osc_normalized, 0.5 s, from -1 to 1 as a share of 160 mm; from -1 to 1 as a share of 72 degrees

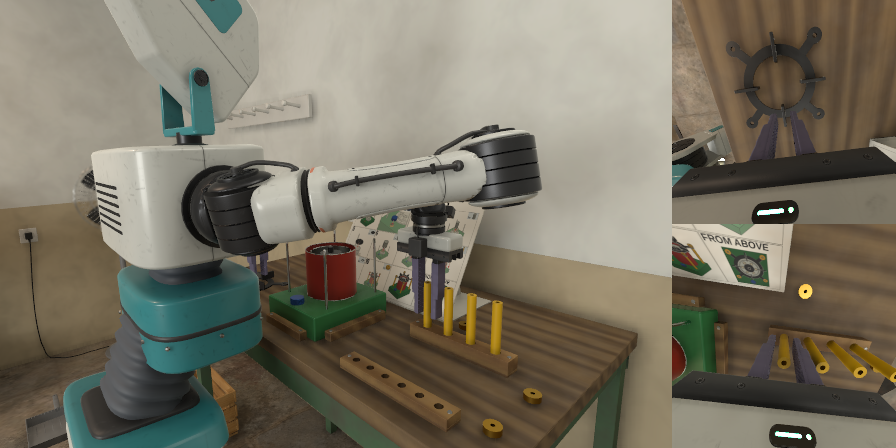R 454 -215 66, 0 0 -100, 0 -100 0, 31. L 348 313 54, 0 0 -100, 100 2 0, 24. Base. Camera -178 -694 398, 62 76 -18, 77 -64 -3

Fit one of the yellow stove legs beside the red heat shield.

[0.000, 0.001, -0.003, 0.000, 0.000, 0.000, 0.99, 0.000, 0.000, 0.000, 0.000, 0.000, 0.000, 0.63, 0.000, 0.000, 0.000]
